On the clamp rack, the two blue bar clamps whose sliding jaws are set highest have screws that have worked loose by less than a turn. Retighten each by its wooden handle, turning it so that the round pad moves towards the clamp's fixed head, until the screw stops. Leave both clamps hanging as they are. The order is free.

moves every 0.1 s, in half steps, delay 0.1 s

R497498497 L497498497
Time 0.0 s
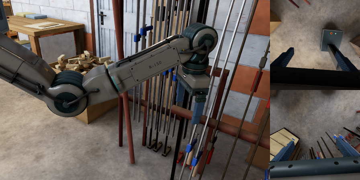C528 R546583375500600500484500599110e463562361 L417507515500600500516500401110e337459558

hold
L502502499500498500500
L506508500498492501500
L512518505497488500500
L519530507496482501500
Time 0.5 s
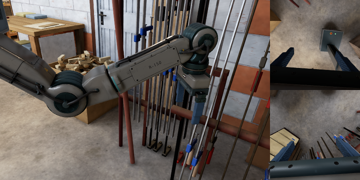C528 R546583375500600500484500599110e463562361 L418508515500600499519499402110e338458558

L525542511493476501500
L530552511491468502500
L533564511490462503500
L536578512490456506500
L535592510489450509500
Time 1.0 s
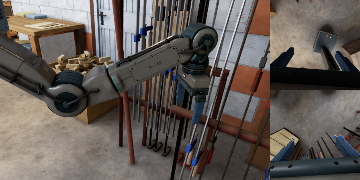C528 R546583375500600500484500599110e463562361 L425519518499600493539494408110e345471564

L533606508488444510500
L529618507488438513500
L522632505489432515500e523636512
L513646502490426519500e513642502
L499658496490422522500
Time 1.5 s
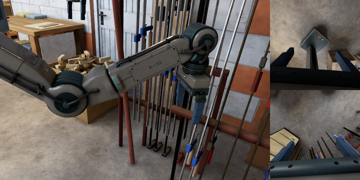C528 R546584375500600500484500599110e463562361 L432544520494598482575492434110e353492569

L487666490491418526500
L472672482492416531500
L455678475493414535500
L439680468497412539500
L422678461499410543500
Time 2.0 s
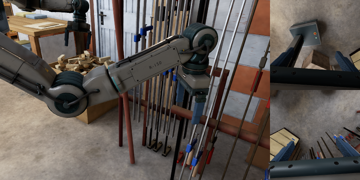C528 R546583375500600500484500599110e463563361 L428581517488595470599510490110e350525565

L407672453502412546500
L394664446506414547500
L383652439507418549500
L375640436510420549500
L369626432510426549500
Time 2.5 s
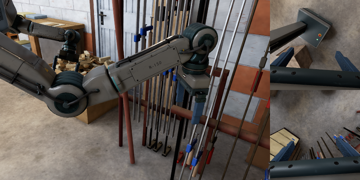C528 R546583375500600500484500599110e463562361 L408618507478589461577541550110e333553547

L368612431513432549500
L370596429512438548500
L375580433512444545500
L383566436514450541500
L396552442513458537500
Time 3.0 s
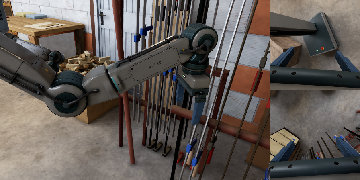C528 R546583375500600500484500599110e463562361 L380640493468583455527554580110e314564526

L409540448511464532500
L424530457509472526500
L440522467507478520500
L459512477506486513500
L478506487
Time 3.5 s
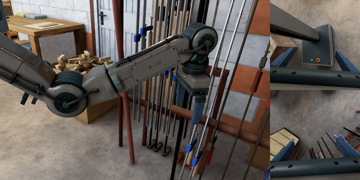C528 R546583375500600500484500599110e463562361 L363648483462579452496550586110e303566512

hold
L497498497
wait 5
L497496497
hold
hold
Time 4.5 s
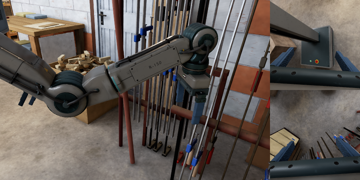C528 R546583375500600500484500599110e463562361 L361649482461579452494549587110e301566510

hold
R497508505504504502500 L518490503487492500500
R493518514508508504500 L541480508473484499500
R487534524514514507500 L572462517458474496500
R483542533518520509500 L599448524449464496500
R477546535519522510500 L615434531448458494500
